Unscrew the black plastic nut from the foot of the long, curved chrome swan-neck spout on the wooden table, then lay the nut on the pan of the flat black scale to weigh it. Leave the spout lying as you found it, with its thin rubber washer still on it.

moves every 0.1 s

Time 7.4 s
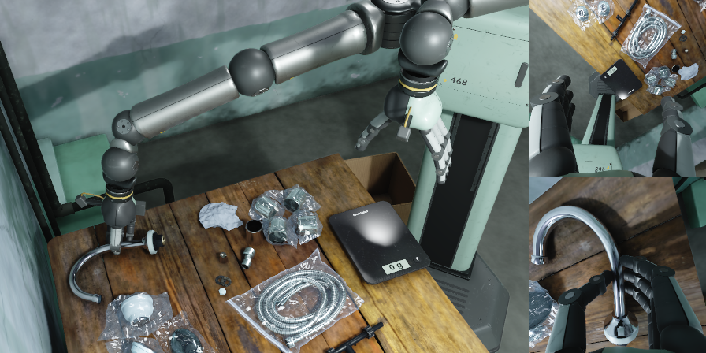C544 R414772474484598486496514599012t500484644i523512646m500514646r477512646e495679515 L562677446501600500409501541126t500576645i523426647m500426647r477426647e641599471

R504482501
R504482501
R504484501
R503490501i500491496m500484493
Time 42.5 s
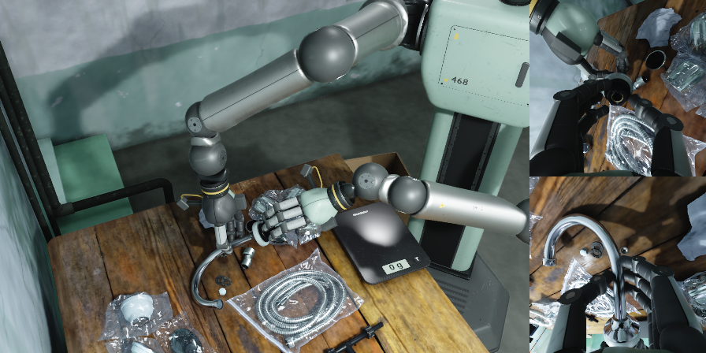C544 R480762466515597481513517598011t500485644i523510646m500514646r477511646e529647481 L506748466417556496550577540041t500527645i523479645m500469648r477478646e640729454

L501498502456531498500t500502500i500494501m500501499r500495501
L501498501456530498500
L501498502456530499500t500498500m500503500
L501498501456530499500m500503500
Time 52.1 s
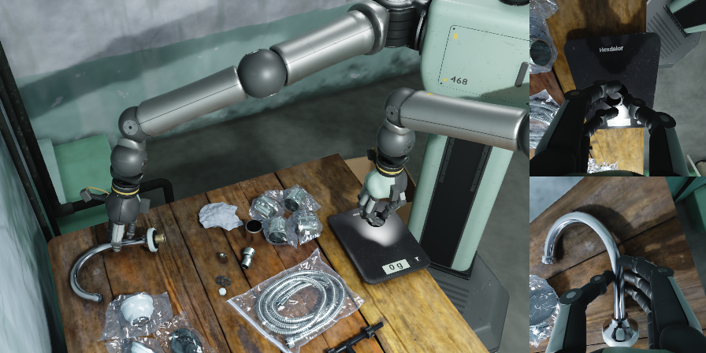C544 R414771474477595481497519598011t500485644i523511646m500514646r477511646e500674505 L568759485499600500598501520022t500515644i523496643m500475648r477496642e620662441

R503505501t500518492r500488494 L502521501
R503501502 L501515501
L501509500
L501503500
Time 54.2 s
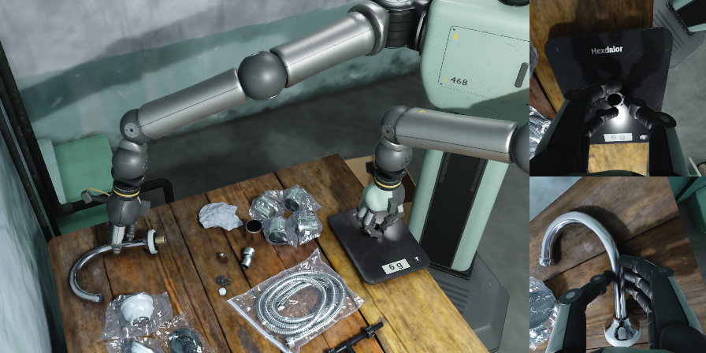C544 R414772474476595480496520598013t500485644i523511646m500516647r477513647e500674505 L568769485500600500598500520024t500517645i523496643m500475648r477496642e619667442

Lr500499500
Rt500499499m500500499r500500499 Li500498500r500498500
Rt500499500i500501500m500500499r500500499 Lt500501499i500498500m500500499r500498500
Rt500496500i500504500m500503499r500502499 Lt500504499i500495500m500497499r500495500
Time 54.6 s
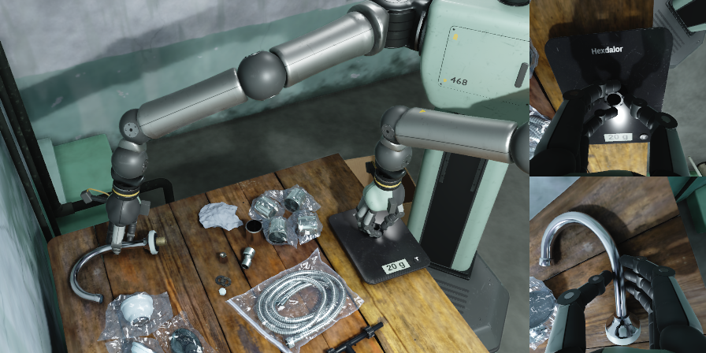C544 R414772474476595480497520598016t500483644i523512646m500517646r477515647e500674505 L568769485500600500598500520026t500518645i523495642m500474648r477495642e619667442

Rt500491500i500511500m500508500r500509499 Lt500509499i500485502m500494499r500485502
Rt500490501i500512500m500509501r500512499 Lt500509500i500482503m500493499r500480503
Rt500493500r500509499 Lt500506500i500486503m500497499r500485503
Rm500502500r500504500 Li500492502m500501500r500492502
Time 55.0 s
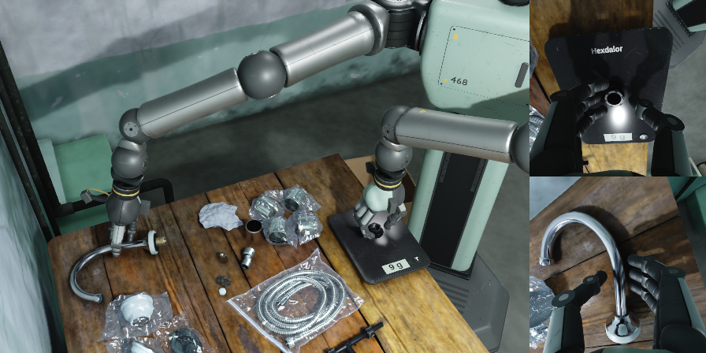C544 R414772474477595480497520598033t500474645i523524646m500526647r477526646e500674505 L568769485500600500598500520041t500526645i523478645m500468646r477477645e619667442

R502498501t500498500 L501499501t500503500i500494501m500500501r500495501
R502495501t500495500i500505500m500503500r500503500 L501496501t500505500i500493501m500498500r500494501
R502491501t500495500i500505500m500505500r500504500 L501492501m500498500
R503482500 L501483500m500499500
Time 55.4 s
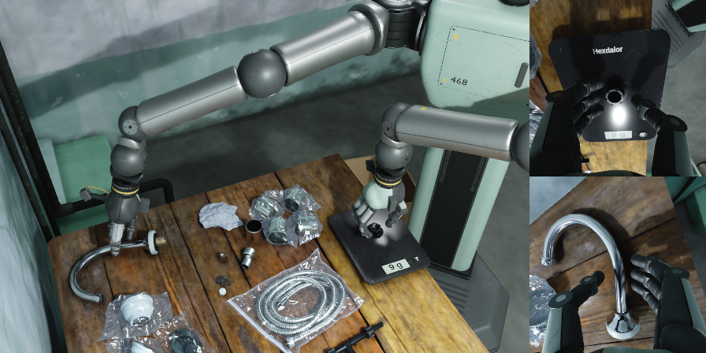C544 R414770474477595480497520598040t500470645i523529646m500528646r477529646e500673505 L568767485500600500598500520046t500530645i523471647m500467647r477471646e619666442

R503472500 L502473500m500501500
R503463501 L502464500m500502500e503471501
R503458502 L501460501m500503500e503462504
R502460501 L501461501e504467504
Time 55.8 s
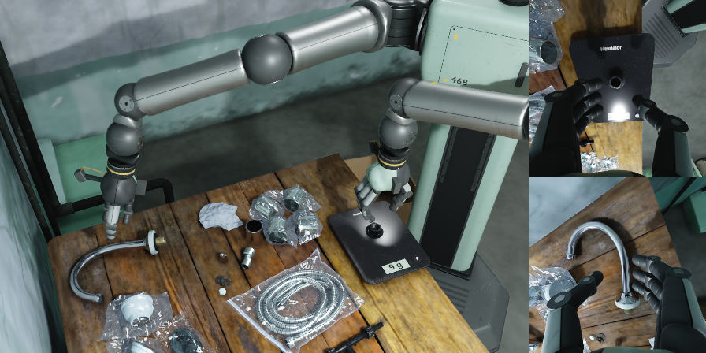C544 R415754474476595480497520598043t500469644i523530646m500530646r477530646e502663502 L568751485499600500598501520045t500531645i523470647m500469647r477471646e621655442

R502465501 L501465501e505477502
R502475501 L501475501e504483502
R502485501 L502485500e502486504
R502492501 L501493500e500493503
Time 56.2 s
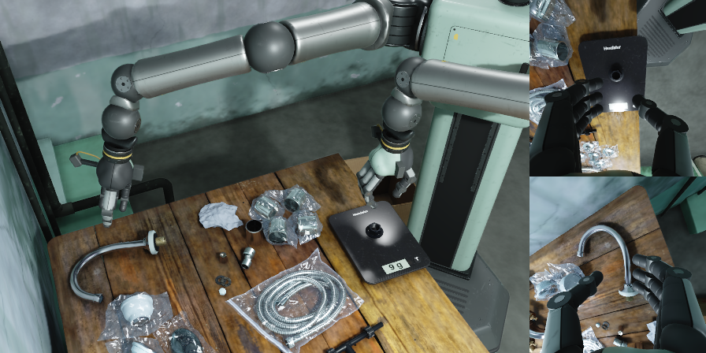C544 R415745474477595480497520598043t500469644i523530646m500530646r477530646e503656502 L568742485500600500598500520044t500531645i523470647m500470647r477471646e623645443

Le500497501
hold
hold
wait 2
R501499500
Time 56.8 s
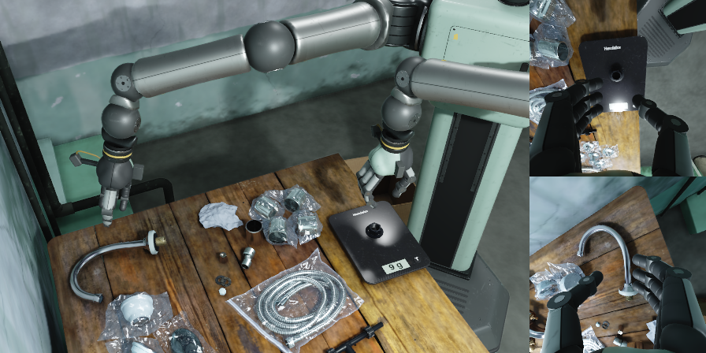C544 R415744474477595480497520598043t500469644i523530646m500530646r477530646e504655502 L568742485500600500598500520044t500531645i523470647m500470647r477471646e623645443

hold
hold
hold
hold
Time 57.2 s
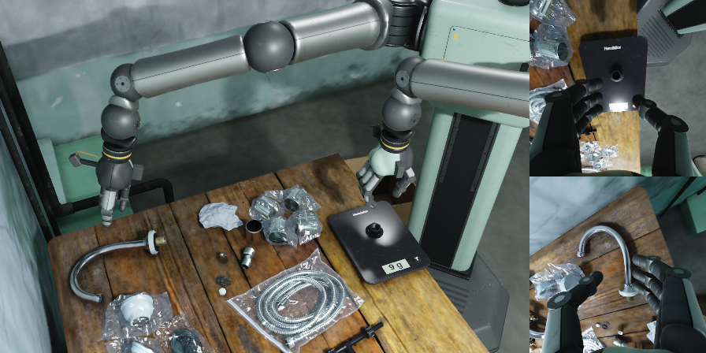C544 R414745474477595480497520598043t500469644i523530646m500530646r477530646e503656502 L568742485500600500598500520044t500531645i523470647m500470647r477471646e623645443

hold
hold
hold
hold
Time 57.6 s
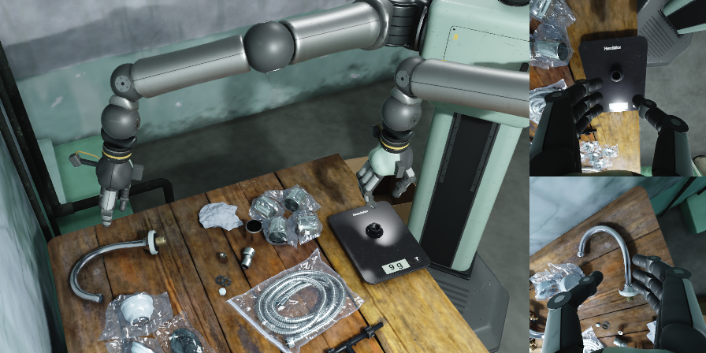C544 R414745474477595480497520598043t500469644i523530646m500530646r477530646e503656502 L568742485500600500598500520044t500531645i523470647m500470647r477471646e623645443

done
